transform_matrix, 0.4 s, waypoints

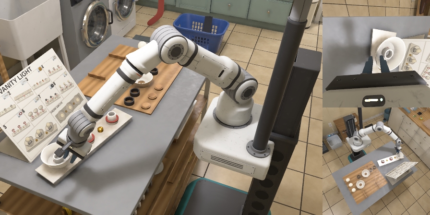R 554 469 90, 39 0 -92, 92 1 39, 20. Base. Camera -62 1081 1015, 29 -71 -64, -92 -40 2
matrix: -0.008 0.921 0.390 0.554 1.000 0.007 0.003 0.469 0.000 0.390 -0.921 0.090; gripper: 0.020
base: 0.000 0.000 0.000

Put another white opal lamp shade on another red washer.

matrix: 0.062 0.918 0.393 0.547 0.998 -0.056 -0.026 0.448 -0.002 0.394 -0.919 0.133; gripper: 0.023
